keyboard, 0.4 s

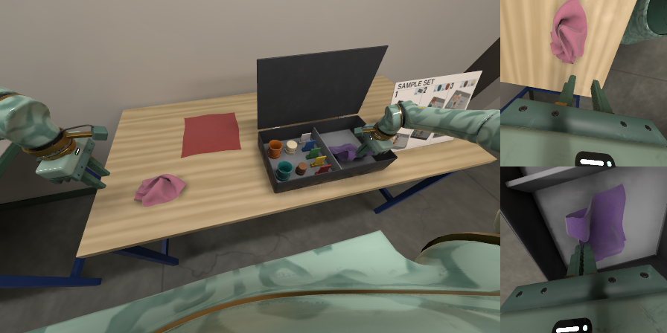R 458 540 443, -2 100 10, -22 -10 97, 4. L -400 386 230, 0 100 0, 22 0 -98, 30. Base. Head -14 55. Camera 606, 0 82 57, 100 0 0

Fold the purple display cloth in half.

R> d2 r48 s9 k2 l1 x4
